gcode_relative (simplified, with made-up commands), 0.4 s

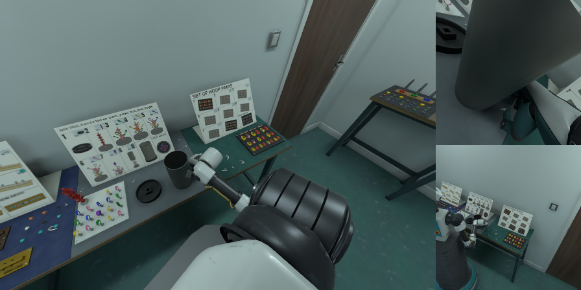R 402 -303 8, 0 0 -100, 100 -7 0, 4, tips 18 33 107, 18 61 108, 6 43 74, -10 40 66, -21 39 60. Base. Head -48 47. Camera 47 -64 664, 45 -51 -74, -75 -66 0

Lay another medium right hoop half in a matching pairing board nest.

G91 G1 X0.1 Y0.3 Z-9.8 A0.0 B0.0 C0.0 S4.3
